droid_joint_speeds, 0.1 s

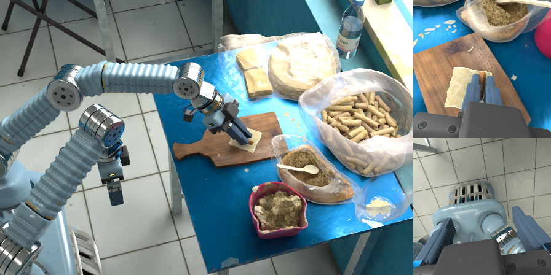R joints -16 5 24 74 -19 113 35, 356 -140 912, 0 0 -100, 0 -100 0, 94. L joints -22 44 3 48 -6 53 -20, 720 -29 801, 55 -44 -71, -63 -78 0, 11. Torso joints 211. Camera 322 -993 2286, 17 55 -82, 96 -28 1

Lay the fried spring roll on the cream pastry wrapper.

[0.00, 0.00, 0.00, 0.00, 0.00, 0.00, 0.00, 0.00, -0.05, -0.02, -0.06, 0.08, -0.04, -0.03, 0.12, 0.72, 0.000]
